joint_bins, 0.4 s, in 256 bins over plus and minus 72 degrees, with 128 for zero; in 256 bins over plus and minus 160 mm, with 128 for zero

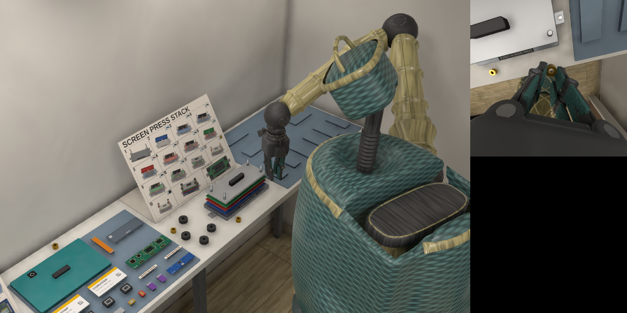R joints 122 35 56 133 101 63 100, 510 -69 115, 0 0 -100, -21 -98 0, 17. Torso joints 643. Base. Camera -717 855 1306, 68 -43 -59, -52 -85 1

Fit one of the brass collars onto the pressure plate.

128 124 131 111 137 132 114 18 128 128 128 128
